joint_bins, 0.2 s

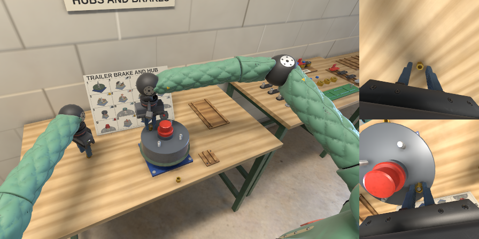R joints 113 -2 -103 80 -65 81 -100, 723 293 155, 0 0 -100, 5 100 0, 18. L joints 105 70 -105 94 95 -88 -30, 770 576 46, 0 0 -100, 81 59 0, 35. Torso joints 494. Base. Camera 98 456 757, 68 -33 -66, -39 -92 6

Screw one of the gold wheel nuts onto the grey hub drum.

127 128 127 129 127 127 129 0 128 128 128 128 128 128 128 81 128 128 128 128
